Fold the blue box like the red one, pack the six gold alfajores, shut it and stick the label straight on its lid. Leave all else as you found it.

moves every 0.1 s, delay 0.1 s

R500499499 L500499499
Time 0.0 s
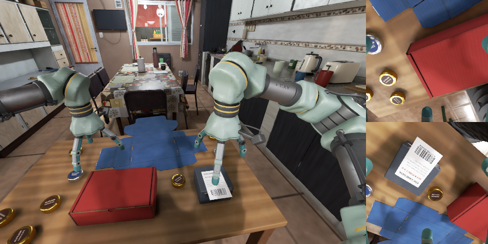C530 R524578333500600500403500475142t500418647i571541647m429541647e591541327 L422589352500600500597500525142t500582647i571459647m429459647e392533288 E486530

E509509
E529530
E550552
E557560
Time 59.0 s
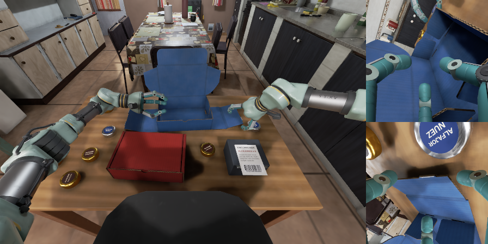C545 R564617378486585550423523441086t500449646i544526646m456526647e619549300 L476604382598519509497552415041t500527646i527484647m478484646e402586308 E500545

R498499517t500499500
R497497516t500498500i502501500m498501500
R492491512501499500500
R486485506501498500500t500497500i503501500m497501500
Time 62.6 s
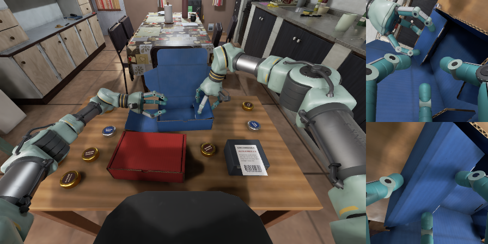C545 R522611389479598503402479492069t500459646i540524646m466520646e570547326 L476604382598519509498552415042t500527646i527484647m478484646e402586308 E500545

Rt500493501i503500501
Rt500492501i506501501
Rt500497500i506501501
Rt500501500i506500501
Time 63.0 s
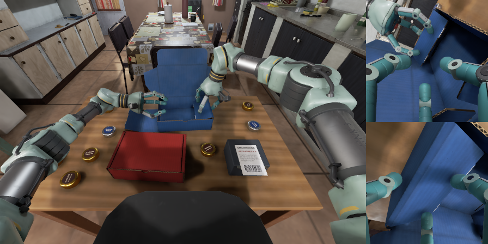C545 R522611389479598504402479492071t500455647i536522646m462521647e570547326 L476604382598519509498552415042t500527646i527484647m478484646e403586308 E500545

R500501499500500499500t500501500i502499500m501500500
R498506499500501496500t500507499i491494498m509495498
R497510499501501492500t500514497i481488495m518490495
R497514500501500490500t500523494i470482490m528484490
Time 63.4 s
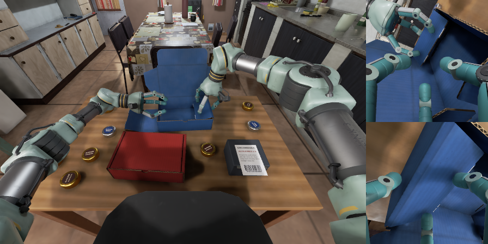C545 R522611389480598503402481492071t500456647i538523646m463521646e569547326 L476604382598519509498552415042t500527646i527484647m478484646e402586308 E500545

R498514501501500491500t500527491i467479484m531482485
R498515502501500493500t500520494i481487491m517490493
R497517501500500494500t500517497i494494499m506495500
R498518501500500495500t500507500i506502506m494502506
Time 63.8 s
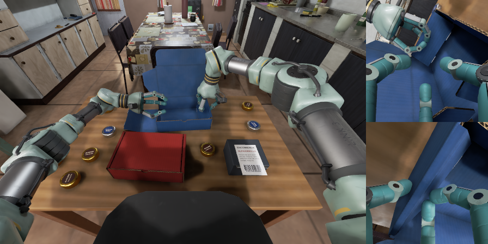C545 R522615390491599505401492493014t500472642i507506635m493506636e563548327 L476604382598519508497552415042t500528646i527484647m477484646e402586309 E500545

R498519501t500503501i508503507m491504507
R499518501500499497500t500501501i511504506m489504506
R501515501t500478504i505501504m495501504
R502511500500500497500t500479502i490492495m511492495
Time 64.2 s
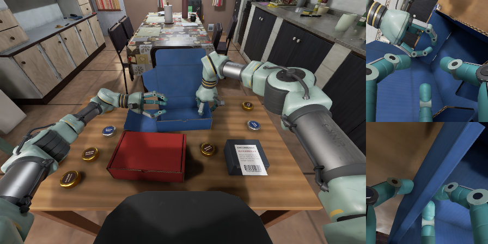C545 R523620391497600505400497493025t500472645i513510642m486510642e560550327 L476604382598519508498552414042t500527646i527484647m477484646e403586308 E500545

R503507500t500489500i484489491m517489490
R505503500t500504499i491494495m509494495
R505501500500500501500t500506500i515508507m485507507
R506500500499500503500t500512500m484509508
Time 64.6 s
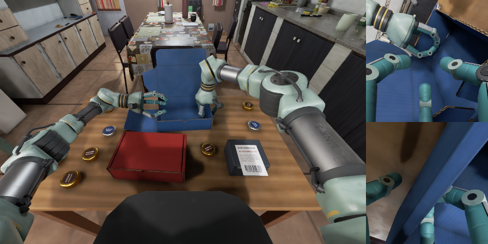C545 R523624391499600505400500493022t500457647i506503639m494503639e558552327 L476604382598519509498552414042t500527646i527484647m477484646e403586308 E500545

R505499500499500504500t500513500m488506506
R505499499499500504500t500513500
R504499499499500504500t500502499i496497499m504497499
R504499499499500504500t500508496i483490493m515490493
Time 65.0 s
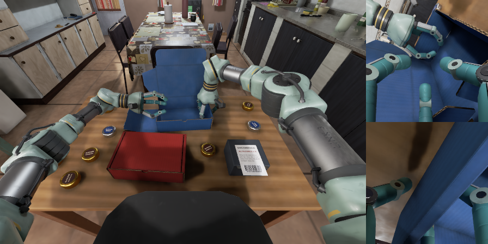C545 R525624391496600504400496493035t500471647i521513647m481513646e560553327 L476604382598519509498552414042t500527646i527484647m477484646e403586308 E500545

R504499500499500505500t500511494i479487489m519487489
R505499500499500505500t500519491i474484482m525484482
R507499500499500505500t500512494i483488487m517488487
R507499500499500505500t500514493i483489487m517488487
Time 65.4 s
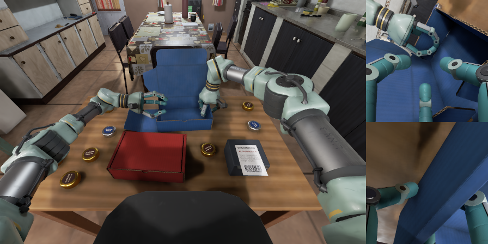C545 R525624391490599502401490493008t500480643i506505640m494505640e562554327 L476604382598518508498552414042t500527646i527484647m477484646e403586308 E500545

R506499500499500505500t500513494i481489486m519489486
R507499500499500505500t500515493i479488485m520488485
R508499500499500505500m521487484 L502506498
Rt500515492i478487483m522486483 L508506498
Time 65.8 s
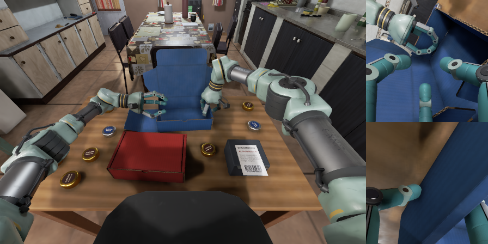C545 R526624392484599501401484493004t500483642i506504641m495504640e564555327 L476604382598518508498552414042t500527646i527484647m477484646e403586308 E500545

R505499499500500502500t500516492i477486482 L512502498
L511485498501500500500
Rt500517491m523486481 L508469497503501501500
Ri477486481 L511466495512505507500t500503500i501500499m497500500
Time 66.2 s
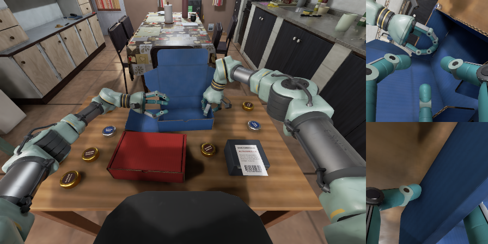C545 R527624392481598500402481493003t500483642i505503642m495504642e565555327 L478604382598519509497552414045t500530646i527484647m475484646e403586308 E500545

Rt500518491 L517475491522509513500t500504500i503498500m496498500
Ri476486480 L522488489528513518500t500506500i505497500m494497500
L523493488530514519500
Rt500518490 L524496488530514519500t500505500i505497500m495497500
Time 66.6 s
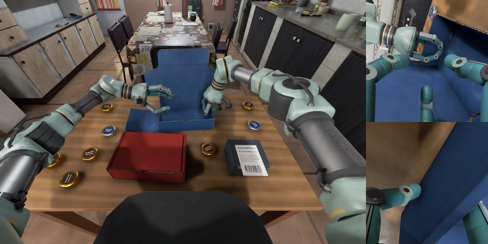C545 R528624392481598501402481493003t500483643i505503642m495503642e566555326 L483595379595530505483567428053t500535646i530483647m471483646e402579310 E500545

Rm524486480 L523497488530514519500t500504500i504498500m496498500
L523497488530514520500t500505500i505497500m495498500
L523496488531514520500t500504500i504498500m496498500
L524497487531514520500t500504500i504498500m496498500
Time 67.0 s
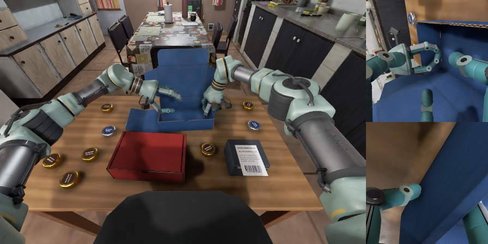C545 R528624392481598501402481493003t500483643i505503642m495503642e566555326 L491595376586550504455580460064t500541646i535480647m465480646e403571313 E500545

L524497487530514519500t500504500i504498500m496497500
L524497487530514519500t500504500i504498500m496497500
L524497487529514519500t500504500i504497500m496497500
L523497487528516520500t500504500i504497500m496498500
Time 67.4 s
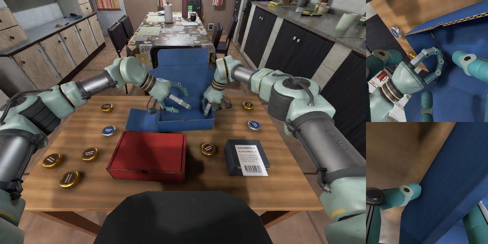C545 R528624392481598501402481493003t500483643i505503642m495503642e566555326 L499595372573567512433574499075t500546646i539478647m461477646e405562316 E500545

L523497487525518521500t500504500i504498500m496498500
L524497488521522522500t500505500i504498500m496498500
L524498488517524523500t500504500i504498500m496498500
L524498489514526524500t500504500i504498500m496498500
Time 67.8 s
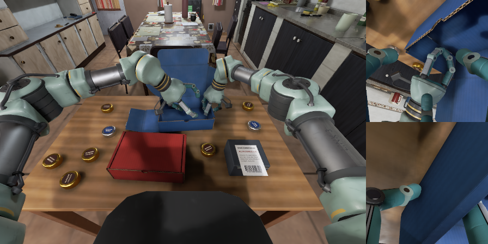C545 R528624392481598501402481493003t500483643i505503642m495503642e566555326 L506595368558578521421550535085t500550646i544475647m456475646e412551319 E500545

L523498488513526524500t500504500i504498500m496498500
L523497488513527525500t500505500i504498500m496498500
L523498488513527525500t500504500i504498500m496498500
L524498488513527525500t500504500i504498500m496498500
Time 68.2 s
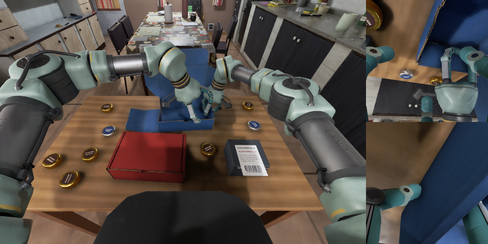C545 R527624392481598501402481493003t500483643i505503642m495503642e565555326 L514595365540590519427519566095t500556646i548473647m452472646e427540323 E500545

L524498487513526524500t500504500i503498500m497498500
L524498487513526524500t500504500i504497500m496498500
L523498487513526524500t500503500i503498500m497498500
L522500488513526524500t500504500i504498500m496497500
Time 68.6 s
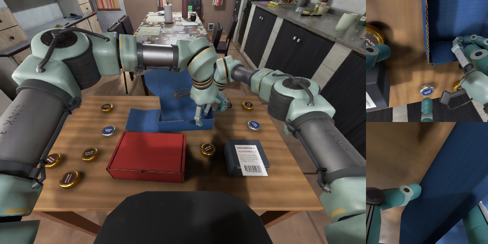C545 R527624392481598501402481493003t500483643i505503642m495503642e565555326 L522595361519595524451488586104t500561646i552470647m448470647e445529322 E500545

L521504488512524522500m497498500
L517514490510520518500t500503500i503498500m497498500
L512525493507514513500
L506533496504508507500
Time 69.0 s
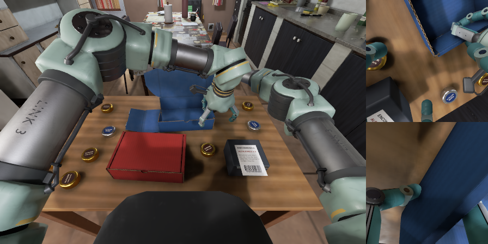C545 R527624392481598501402481493003t500483643i505503642m495503642e565555326 L528597358501594534485466593113t500565647i556468647m444468647e462523319 E500545

R499500498 L502535498
L499524499
L499511499
hold
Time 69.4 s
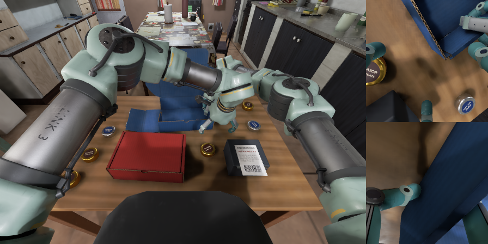C545 R527624392481598500402481493003t500483643i506503642m496503642e565555326 L530608357498593537494462592115t500565647i557467647m443467647e467529320 E500545

hold
hold
hold
L499499499
L498499499
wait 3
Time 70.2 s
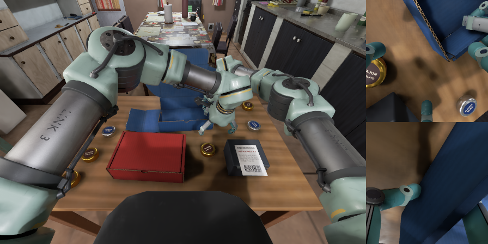C545 R527624392481598500402481493003t500483643i506503642m495503642e565555326 L530609357498593538493462592115t500565647i557467647m443467647e467529320 E500545

L503503502500499500500
L506508504500498500500
L506512503
L503513500
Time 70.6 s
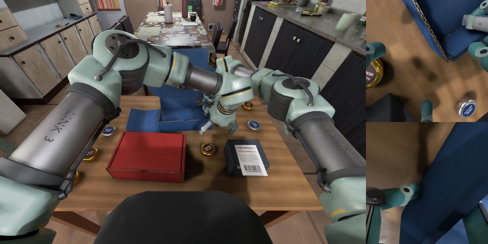C545 R527624392481598500402481493003t500483643i506503642m495503642e565555326 L531611358497593537492463592115t500565647i557467647m443467647e469531320 E500545

L499513498
L498513498
L497515497
L497518498t500497501
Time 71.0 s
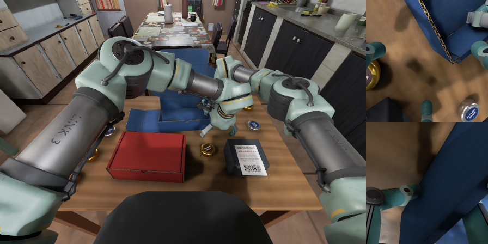C545 R527624392481598501402481493003t500483643i505503642m495503642e565555327 L532614358497592539492461592118t500569645i557467647m443467647e470534320 E500545

L496520498t500494502
L495522499t500491503
L494521499495499501500t500488504
L492518500t500484504
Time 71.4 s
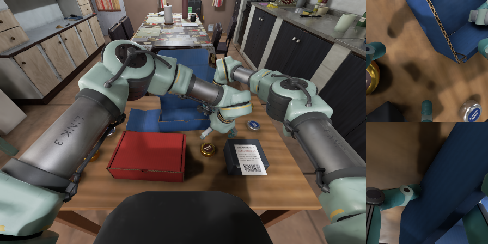C545 R527624393481598501402481493003t500483643i505503642m495503643e564556328 L532617359498590543493457590123t500577644i557467647m443467647e471535321 E500545

L490516500t500480505
L489515501t500477505
L490515500t500475505
Lt500473505
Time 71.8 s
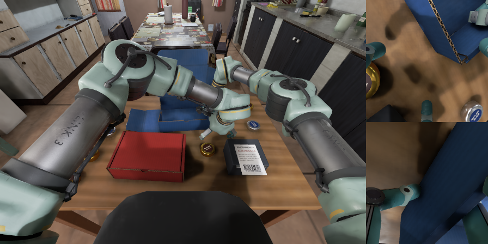C545 R527624393481598501402481493003t500484643i505503643m495504643e564556328 L531617359498589545494454589123t500577644i557467647m443467647e470535321 E500545

Rt500519490m525485479 Lt500471505
Lt500470504
Lt500469504
Ri476485479 Lt500467504
Lt500466503
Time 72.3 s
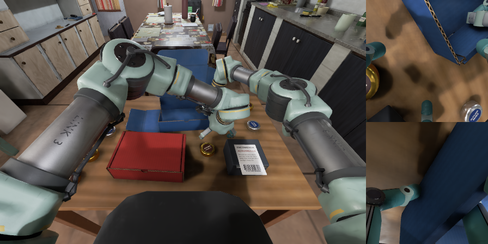C545 R527624393481598501402481493003t500484643i505504643m495504643e564556328 L531617359498589546494454589121t500574645i557467647m443467647e470534321 E500545

Rt500517491i477486481m523486480 L492516498t500465503
R499499499t500515493i480488484m520487484 L494509498t500465502
R500498500t500513494i482489486m519488486 L497501499t500464502
Rt500512494i483490487m517489487 L499493499t500465501
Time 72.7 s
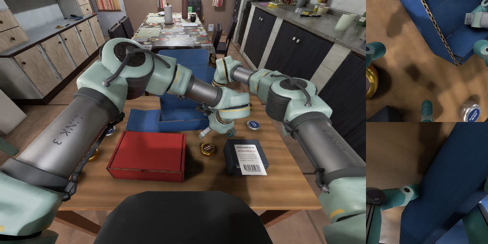C545 R527624393481598501402481493003t500484643i505504643m495504643e564556327 L531616359498589546494454589118t500570646i557467647m443467647e470534321 E500545

Rt500511495i484490488m516490488 L500487498
Rt500510495i484491489m515490489 L494479495t500473499
R499498499i485491489 L487473495t500481498
R496497497501503500500i485491490m514491490 L481467496t500494498
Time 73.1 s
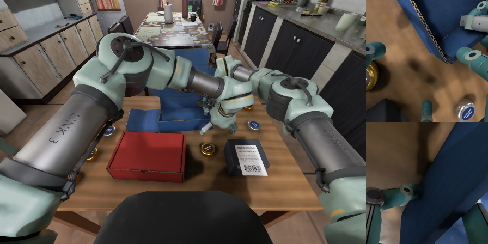C545 R528624392481598500402481493004t500483643i506504643m495504643e564555327 L531611359496591541493459591102t500545648i557467647m443467647e470531320 E500545

R493496495500506500500t500509496i486492491m513491491 L477466498498499499500t500517500i498501500m502501500
R493496495500505499500t500508497i488493492m512492492 L469474502499494497500t500519500i494504500m506504500
R496497497500502498500t500506497i491495494m509494494 L459485507499489494500i492504500m507504500
R498499498499500497500t500502499i497498498m503498498 L451493511499484492500t500509499i497502500m503502500
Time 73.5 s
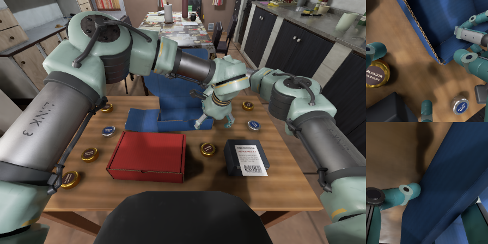C545 R526623391482598501402482498004t500482644i506503644m495504644e565555326 L524601358497592538490462592102t500551647i555468647m445468647e461523319 E500545

Rt500500499i500501500m500501500 L448496513499483492500t500503500i498501500m502501500
R499499499499499497500t500499500i501501500m499501500 L448496513500483492500t500501500
R500496498500499497500t500501499i500500499m500500499 L449496512500483492500t500497500i497502500m504502500e452501499
R500480497500499496500t500500499i500500499m499500499 L449496511500483492500i497502500m504502500
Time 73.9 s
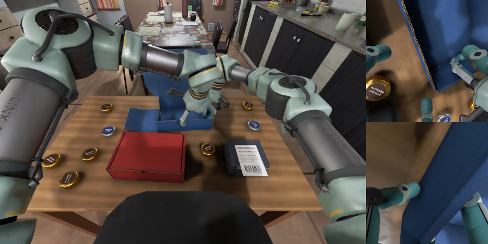C545 R526623391484599500401484498008t500481644i508504644m494505644e563554326 L507599362499593537469465588101t500558647i551471647m449471647e444523320 E500545

R500463495500500495500t500497500i502501500m497501500 L449496512500483492500t500492500i490506500m510506500
R499448494500500494500t500489502i512507502m486507502 L449496512500483492500t500497500i496502500m503502500
R494447492500500493500m486507502 L449496512500483492500i496502500m503502500
R478459489500500493500t500491502i513508502m486507502 L449496512499483492500t500500499
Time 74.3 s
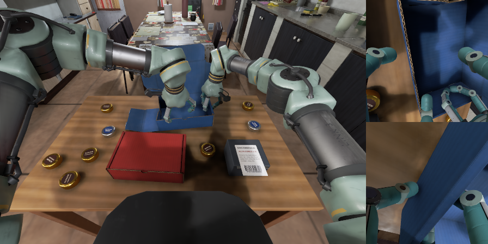C545 R526613391490600500401490497016t500477644i511506644m490507644e561547326 L489598367500593537448469579086t500552647i544475647m456475647e427523318 E500545

R460476486500500494500i509505501m491505501 L450496513499483492500t500498500i497502500m503502500
R449498485500500495500t500499501i507504501m494503501 L450497513500483492500t500495500
R449515485500500496500t500502500 L449497513500483492500t500495500i496503500m504502500
R465532489500500497500t500502500 L449497512500484492500t500495500m504502500
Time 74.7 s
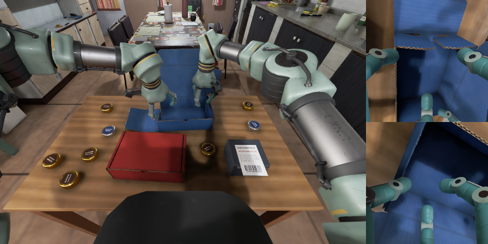C545 R516603388498600500400498497042t500468646i524514646m476514646e553540326 L472597371502593536430475567082t500550647i542476647m458476647e411526315 E500545

R482543493 L450496512500484492500t500495500i496502500m504502500
R496546497 L448498511501484492500t500495500m504502500e465511483
R501543498 L446502509502484492500t500497500i495502499m504502500e464512481
R502532498 L448512502505490494500t500500501i500500499m499500500
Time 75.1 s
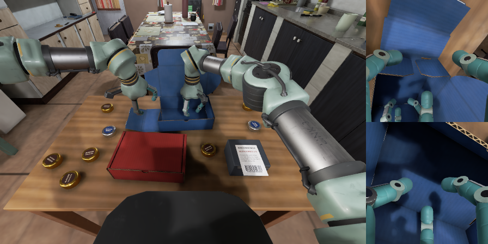C545 R507617385501600500400501497043t500470646i526515647m475515646e546548326 L454596376505593537416483552072t500544646i538478647m462478647e398529309 E500545

R501522497 L455521493507496496500t500504500i504498500m496498500
R501511497 L467527486509503499500
Rm499501500 L479527483509506501500
L489525484508509503500t500503500i503498500m497498500
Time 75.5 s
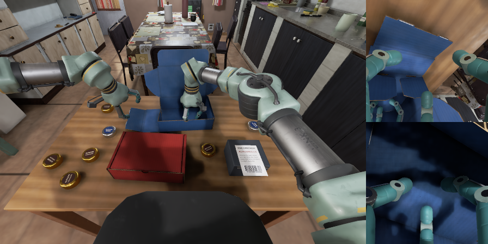C545 R507625385500600501400500497043t500470646i526514646m475514646e545554327 L437603375507589544411485544075t500546647i539477647m461477647e385536300 E500545

Rm499502501 L494523485507509503500m497498500
Ri501501501 L497515490505506502500t500502500i502499500
Rt500499501 L499507494
Rm499502501
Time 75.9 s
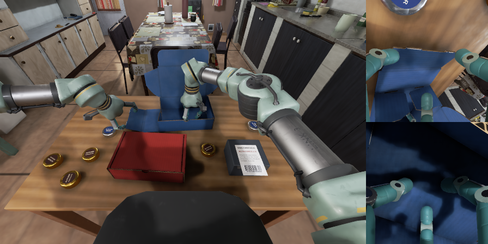C545 R507625386500600500400500497043t500470646i525514646m474514646e545554327 L434611371509585551416478550081t500549647i542476647m458476647e378542295 E500545

Ri501502502
hold
Ri502502502m499502501
Rt500498501
L502499500
Rm499503502 L503499500
hold
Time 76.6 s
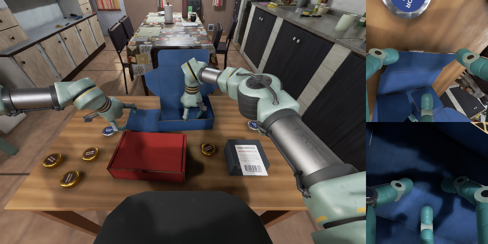C545 R507625386500600500400500497043t500471646i525515646m474514646e545554327 L434611370509585552417478551082t500549647i542476647m457475647e378543295 E500545

hold
Rt500497501m498503501
Ri503502502
Rm498504501
L503505498500499500500t500501500i502499500m499499500
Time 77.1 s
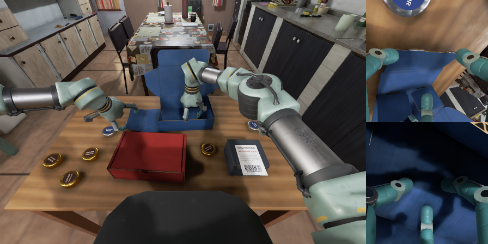C545 R507625386500600501400500497043t500471647i526515646m475514647e545554327 L434611370509585552417478551082t500549647i542476647m457475647e378543295 E500545

Ri503503502 L506515496500497500500
Rm497504501 L507520499500496500500t500502500i502499500m498499500
L506517507500496501500t500502500e512506513
L503508516t500502500i502499500m498499500
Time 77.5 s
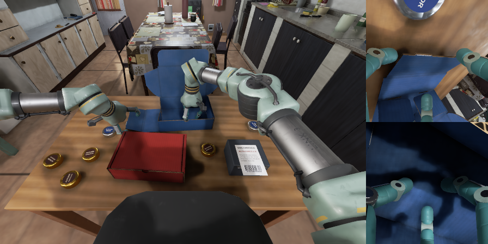C545 R507625386500600501400500497043t500471647i526515646m474515647e545554327 L435616370507585552415478548085t500551647i544475647m456474647e379545297 E500545

Rt500496500 L501502521
Ri504503502 L504495520500500500500t500502500i502499500m498499500
L509488513500502499500
L516483507500503499500t500503500i502498500m497499500
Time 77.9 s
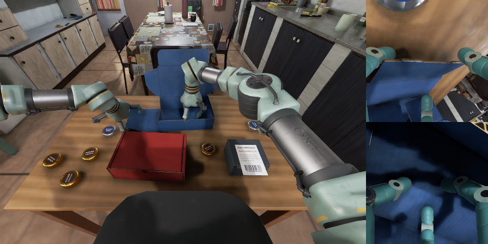C545 R507625386500600500400500497045t500468647i526515646m474516647e545554327 L436617376506585552414478547090t500553647i546474647m454474647e383545301 E500545

Ri501502501m500501500 L520482505501504500500i502498500m498499500
Rt500505498i494497498m506496498 L523484504501505501500t500503500i502498500m497498500
Rt500510497i488494496m512492496 L524485504501506501500i501498500
Rt500515496i483490493m518489493 L524485504501507501500t500503500i500498500m497498500
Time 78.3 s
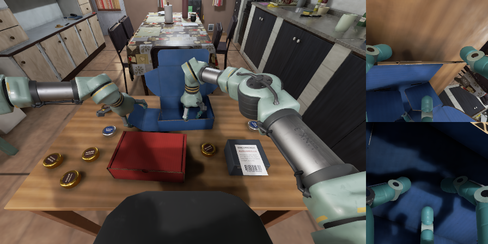C545 R507625386500600500400500497042t500469646i524514646m475515646e545554327 L443612378509585552417477551097t500556647i552472646m452472647e386543303 E500545

R501505498t500512497i485492494m515491494 L523484503501508501500m498499500
Rt500495503i510506504m490506504 L522481502502508501500
Rt500489505 L522478501502506502500i496498501e513486507
Rt500487505m486508505 L524476500503504501500i494498501e515485508
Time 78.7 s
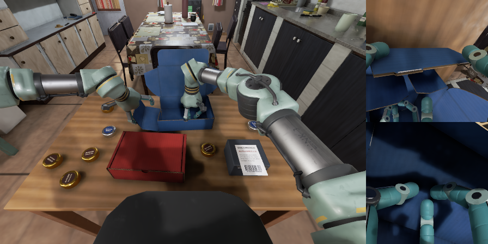C545 R507626386501600501400501497023t500478643i515509643m484509643e545554327 L450606379513584552423475559102t500558647i555471646m450471647e389540305 E500545

Rt500487504i510506503m491506503 L527474500502501499500i493499501
Rt500488504i509505503m492505503 L530475501501497495500i492499501
Rt500489503i508505502m493504502 L532478503499493491500i492498501
Ri507504502 L530484506495489487500t500499500i495500500m503502500
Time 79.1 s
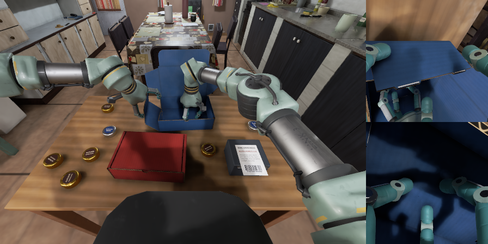C545 R507625386501600501400501497041t500470647i524514646m475514646e545554327 L459598380515583554423476559101t500558647i552472647m450471647e394534308 E500545

Rt500492502m495503501 L526493507490485484500t500490500i488506500m513507500
L521500508486483483500t500480499i477513497m525514497
Rt500495502 L517506507483483483500t500470495i464520491m536521490
L515509506482483484500t500504500i505496500m493496500
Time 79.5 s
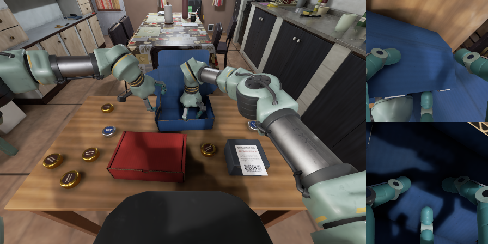C545 R506625386501600501400501497047t500467647i526515646m473515646e544554327 L467595383521586546411498546067t500544646i536481646m466480646e399536312 E500545

Rt500496501 L514513505480483485500i517486502m483491502
Rt500497501i504502502 L514516506480483488500t500512502i521483505m481491503
Rm499501501 L514519505480483491500t500504500i521482503m487497500
Rt500498501 L514523505480484495500t500498500i519477504m493503500
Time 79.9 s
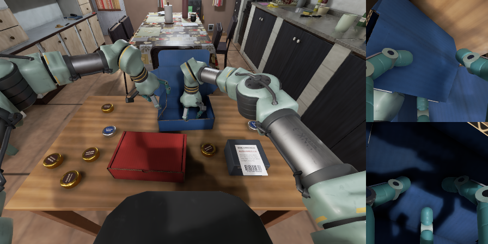C545 R507625386501600501400501497048t500467647i527515646m472516647e545554327 L472599384529591531406522526073t500549647i533491643m461467647e405541316 E500545

L512526506481484499500i521472504m493509500
Rt500499500m500501501 L510528505482485503500t500497500i501489502m498508500
Rt500500501 L507523504484486506500t500493499i485508498m506506500
Rt500501500m501500501 L504518502488489507500t500493499i481513498m508505500
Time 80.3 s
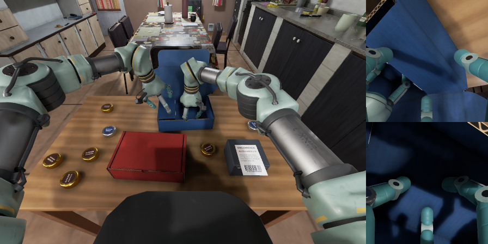C545 R506625386500600501400501497048t500467647i527515647m472516647e544554327 L475607386526596514403526502087t500547647i545471647m452473647e416545321 E500545

L502511501493494505500t500494499i485511498m509505500
Lt500502501i504500501m504502500
Rt500501500 L499501500t500504501i509497502m502501500
Ri503501502m501499500 Lt500504501i511497502
